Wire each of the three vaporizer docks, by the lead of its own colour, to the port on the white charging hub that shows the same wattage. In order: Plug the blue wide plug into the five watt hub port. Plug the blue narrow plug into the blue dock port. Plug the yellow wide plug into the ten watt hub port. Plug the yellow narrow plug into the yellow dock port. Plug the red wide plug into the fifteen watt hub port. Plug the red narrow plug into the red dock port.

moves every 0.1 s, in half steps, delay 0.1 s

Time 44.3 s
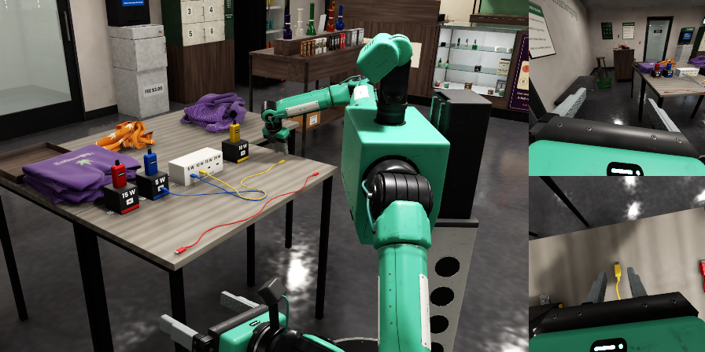C523 R520680740525592531579500439038e595605708 L474618398424507564564521574110e564678409

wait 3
R500498498
hold
R500498498
hold
hold
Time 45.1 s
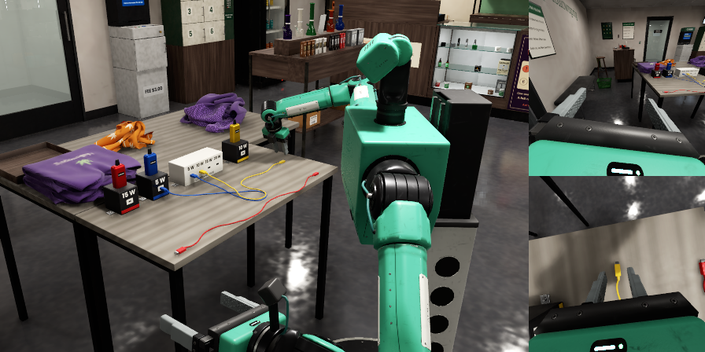C523 R520680740524592532579500439038e595605708 L474618398424507564564521574110e564678409

hold
R504522503500504500500
R505542505500508500500
R505546505
R505538503500504500500
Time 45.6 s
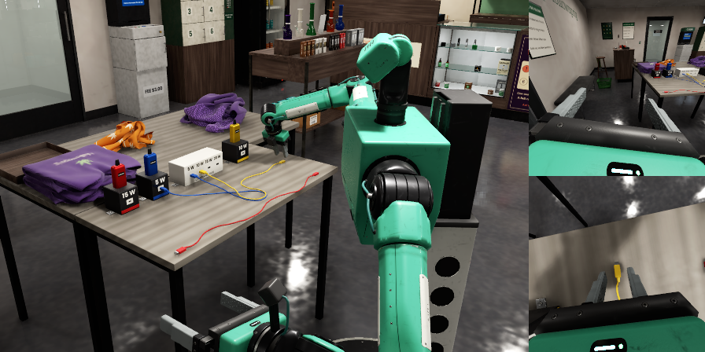C523 R520685741525592531577500437038e593606709 L474618398424507564564521574110e564678409

R504530501
R502522498
hold
hold
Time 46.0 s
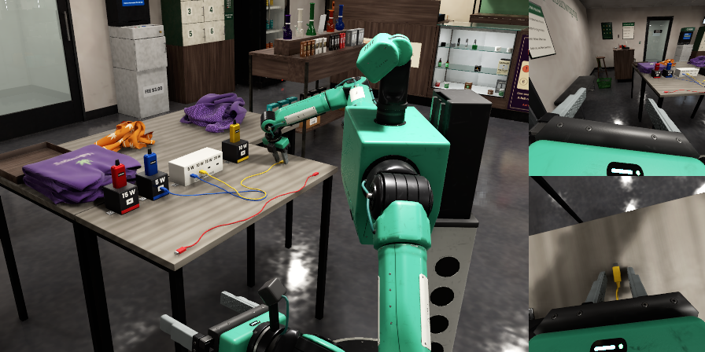C523 R521691741526592531576500435038e591607709 L474618398424507564564521574110e564678409

hold
R502502500500500500462
hold
R502500498
